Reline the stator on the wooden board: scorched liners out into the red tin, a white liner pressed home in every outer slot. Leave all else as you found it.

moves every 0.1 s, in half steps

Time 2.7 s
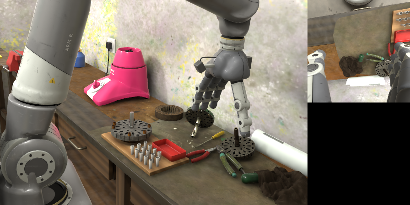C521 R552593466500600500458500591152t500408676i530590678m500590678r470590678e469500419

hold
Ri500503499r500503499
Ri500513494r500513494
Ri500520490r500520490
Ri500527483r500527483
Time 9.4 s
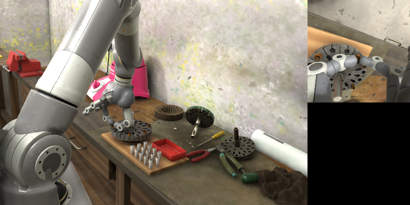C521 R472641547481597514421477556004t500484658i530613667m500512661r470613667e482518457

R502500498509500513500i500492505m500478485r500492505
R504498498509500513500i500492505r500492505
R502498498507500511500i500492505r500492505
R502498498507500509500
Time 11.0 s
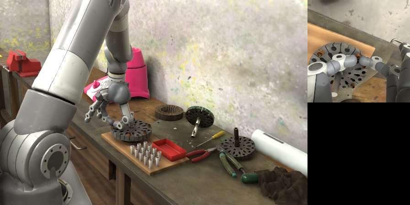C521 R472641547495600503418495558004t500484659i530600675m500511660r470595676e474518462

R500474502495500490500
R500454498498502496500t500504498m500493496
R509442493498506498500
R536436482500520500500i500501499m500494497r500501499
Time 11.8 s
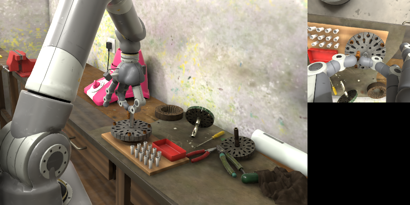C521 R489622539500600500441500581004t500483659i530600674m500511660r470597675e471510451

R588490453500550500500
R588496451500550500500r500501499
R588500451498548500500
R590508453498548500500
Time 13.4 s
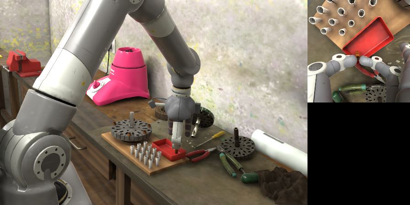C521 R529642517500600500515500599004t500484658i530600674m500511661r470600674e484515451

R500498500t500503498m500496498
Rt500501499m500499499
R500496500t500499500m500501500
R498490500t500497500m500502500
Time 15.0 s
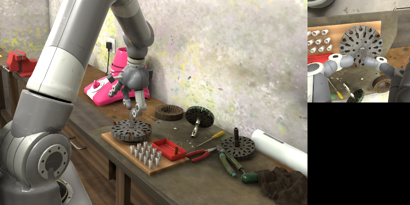C521 R486625546493599512450486585020t500477658i530622659m500521660r470625657e473511452

R429544549509466507500
R442554540509474507500
R464554524506484503500
R483546510502492502500
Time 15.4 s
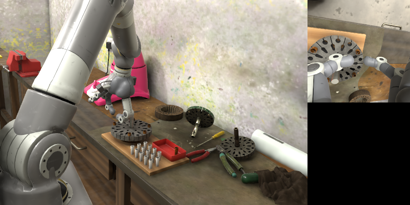C521 R473636554486598515434480572020t500477658i530622659m500521660r470625657e476517460

R498528502
R502510500
hold
hold
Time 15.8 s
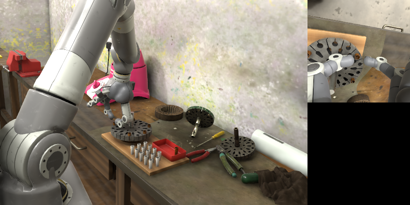C521 R472640555486598515433479572020t500477658i530622659m500521660r470625657e477519461

hold
hold
R502506498t500505500i500503497m500495500
R502512498
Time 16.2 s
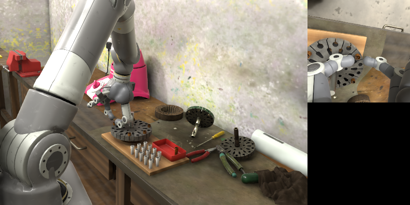C521 R473641554486598515433479572016t500479658i530622660m500518660r470625657e477519461

R502510500m500495500
Rt500504500i500503497m500495500
Rm500495500
Rt500504499m500495500
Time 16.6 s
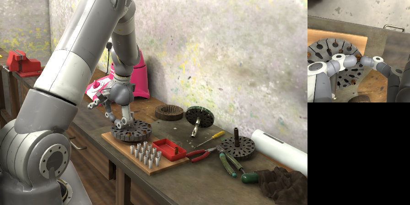C521 R473641555486598515433479572006t500484658i530621660m500513660r470625657e477519462

Rt500504499m500499500
Rt500500499m500499499
Rt500504497i500502498m500491495r500497503
Rt500508494i500498501m500484490r500493506
Rt500512492i500495504m500479486r500493506
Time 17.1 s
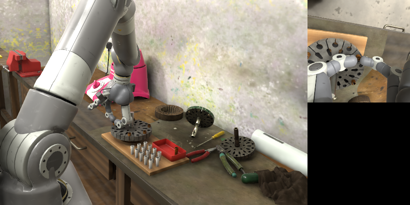C521 R473641555486598515433479572005t500484658i530617664m500513660r470621661e477519462

R502500498502500500500i500494505r500492506
R502500498504500504500i500495504m500478486r500492506
R502498498509500509500i500496503r500492506
R502498498511500511500r500492505
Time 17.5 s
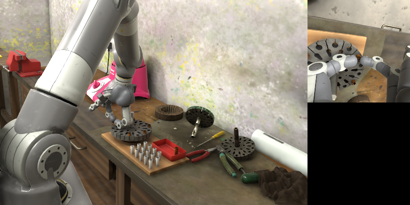C521 R473641555482596520434473571005t500485658i530610669m500513661r470611668e479519460

R502498498511500511500i500498501r500492505
R502498498511500509500t500512493i500498501r500492505
R502496498511500509500r500492505
R502498498i500496502m500477483r500493504
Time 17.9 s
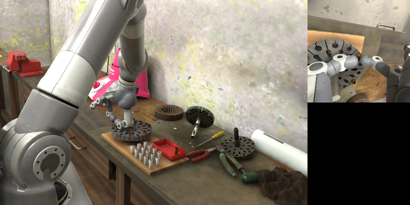C521 R473641554476593526436464568004t500486657i530608670m500513662r470602674e484519456

hold
Rt500512494i500495503m500476483
Ri500495503
Rt500511495m500478485r500498500
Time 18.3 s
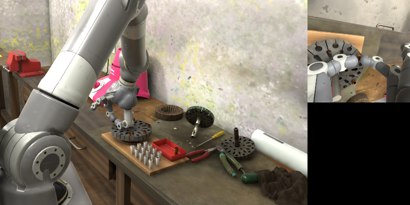C521 R473641554475593527436464568004t500486657i530601674m500513662r470598675e485519456

R498502502493500495500t500508496m500481487
R496502502484500485500t500506498m500484489r500498501
R496502504478500480500t500505498m500485490r500498501
R496502504474500477500t500504499m500487491
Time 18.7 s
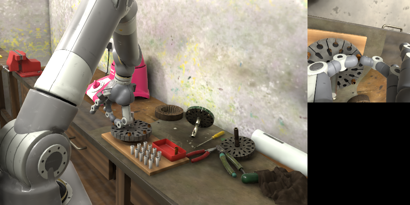C521 R473641555486598515433479571004t500485658i530600675m500513662r470596676e479519461

R496500504476500476500m500488492
R496498504480500480500t500504498m500489493
R498490502484502485500t500504498m500490494
R498476502491502491500m500491494
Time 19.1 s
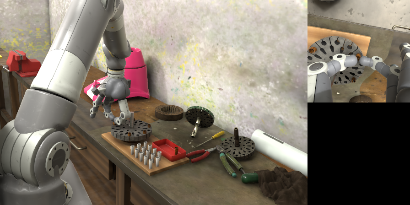C521 R473639555499600501432498574004t500484659i530600675m500511661r470595676e470521468

R498458500496500496500
R502442498498500498500i500500499m500492495r500501500
R517430488500508500500i500501499r500501499
R534428475500518500500t500504497i500500499r500502499
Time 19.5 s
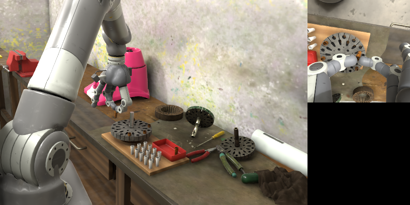C521 R475626553500600500435500576004t500484660i530600674m500511660r470595676e468518464

R556448458500530500500i500498501m500493497r500502499
R573474448500538500500i500498501m500494497r500502499
R583490442498542500500i500499500r500502499
R583496442498542500500t500505497
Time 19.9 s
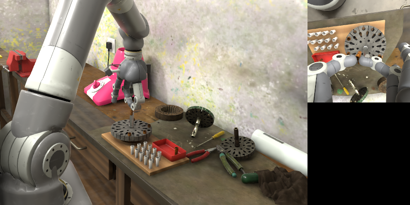C521 R491620542500600500460500592004t500483660i530598675m500510660r470598675e469512455

R581504442500542500500i500501499
R581510442500542500500
R579516442498542500500
R579522444498542500500
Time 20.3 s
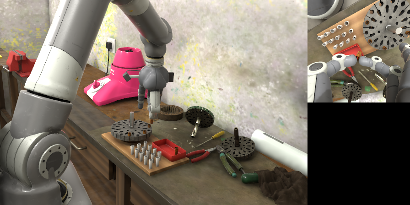C521 R509623529500600500492500600004t500483660i530599674m500510660r470598675e472510449

R577534446500540500500
R571544449500536500500
R554558458500528500500
R538564474500520498500t500505496i500501500m500495498r500501499e518516518
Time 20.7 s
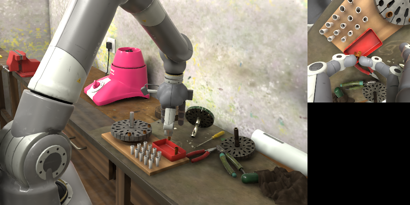C521 R523634519499600500517500599004t500483660i530599674m500510660r470598675e478511448

R519558486500510498500e512518521
R506544495
R500524498
R500508500
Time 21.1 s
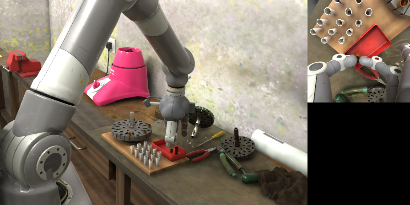C521 R525642518500600500519500598004t500484659i530600674m500511661r470599674e480514452

hold
hold
R498498500t500504498m500496498
R498496500t500501499m500498499
R500494500t500499500m500501500
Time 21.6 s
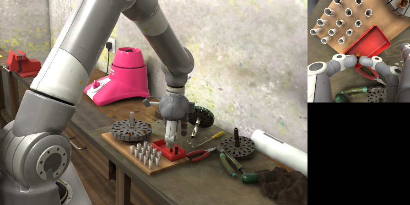C521 R524642518500600500519500598004t500484659i530600674m500511661r470599674e480514452

R500490500t500497500m500502500
R498468504500502500500t500496500m500504500
R491446513500506500500t500493500i500510494m500509500r500510494
R475438533504518500500t500495499i500516490r500518490
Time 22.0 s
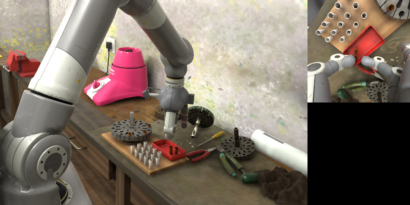C521 R523633520500600501523499597015t500479659i530605671m500517661r470604671e478512450

R459440556508532497500i500518488r500518489
R447452572508538497500i500513491r500514490
R444468580508542497500i500509493
R442482582508544497500i500506495
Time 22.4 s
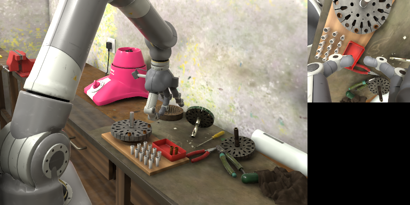C521 R511624537504600506551493586020t500477658i530622660m500521661r470620661e470511452

R440488584508544495500r500505496
R438496585507542493500r500505496
R438504585507542493500r500503497
R440514582507544493500
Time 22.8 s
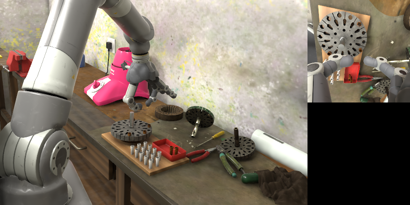C521 R498624555511599509576486564021t500477658i530624657m500521661r470623659e463515462

R443524578507542493500r500502498
R458544560507530491500
R474562537505518491500
R487562515504508496500
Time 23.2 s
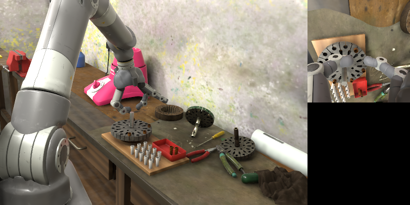C521 R489635567518598509586480546021t500477658i530624657m500521661r470623659e456523473

R498548504
R502526498502500500500
hold
hold
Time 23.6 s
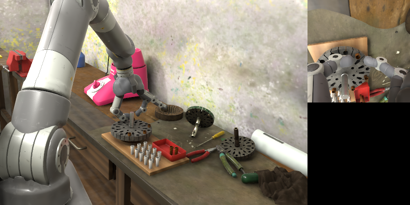C521 R489640567518598510587479546021t500477658i530624657m500521661r470623659e455525476

hold
R502506500t500504500m500495499r500502498
R500512500t500505500m500494499
R500510498
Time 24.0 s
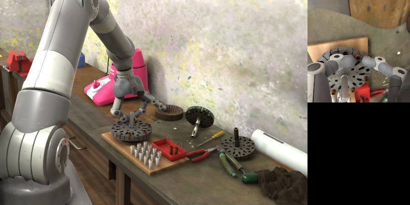C521 R490641567518598510586479546013t500480658i530624657m500516660r470622659e456526476

Rt500504500m500495500
R500498500t500503500m500495500
Rt500504500m500495500
Rt500504500m500499500
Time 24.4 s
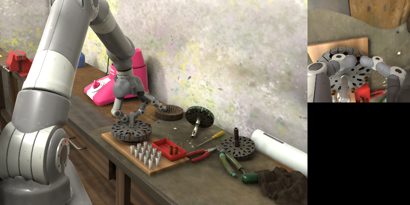C521 R490641567518598510586479546006t500484658i530624657m500512661r470622659e456526476

Rt500504500m500501500
Rt500502498m500495497r500502498
Rt500506495i500494505m500486492r500499501
Rt500510493i500493506m500479487r500495504
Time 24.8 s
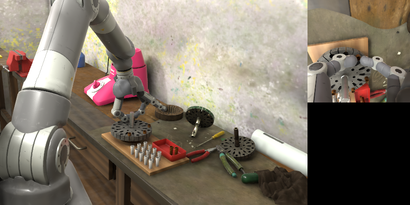C521 R490641567518598510586479546005t500484658i530621660m500513660r470621661e456526476

Rt500511492i500492506m500478486r500492506
R500500498503500494500t500513492i500492506r500491506
R498500498505500487500i500492506r500492506
R498500498507500485500i500492505r500492505
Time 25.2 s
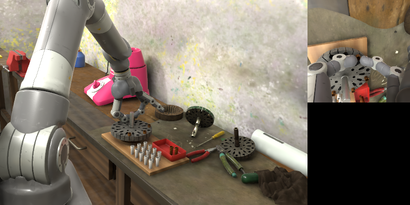C521 R489641567524596512585473545005t500484658i530612667m500513661r470611668e453525476

R498498498507500487500i500492505r500492505
R498498498507500487500i500492505
R498498498507500489500i500492505m500477485r500494503
R500498498503500494500t500511493i500492504r500494503
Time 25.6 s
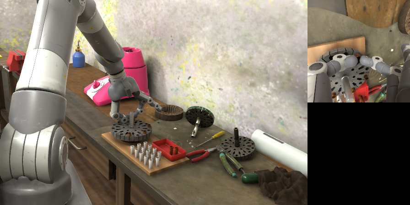C521 R489641567532593517583464543004t500485657i530602673m500513662r470602673e448523474

hold
R500502500500500498500i500496502m500477484r500495502
Ri500496502r500496502
hold
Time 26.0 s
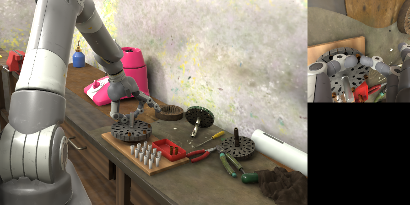C521 R489641567532593517582463543004t500485657i530596676m500512662r470597676e447523474

R500502500500500502500t500510494m500479485r500497501
R502502500495500509500t500507496m500483488
R504502502490500517500t500505497m500485490
R506502503486500525500t500504498m500487491
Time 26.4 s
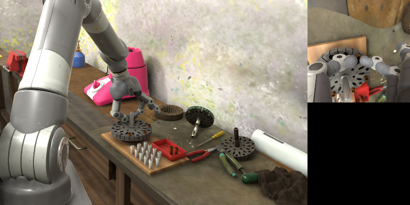C521 R489641567524596512585473545004t500484658i530595677m500512661r470594676e451524475

R504500502485500532500t500504498m500489492
R504500502485500530500t500504499m500490494
R504496502488500525500t500504498m500492495
R502488502492500519500
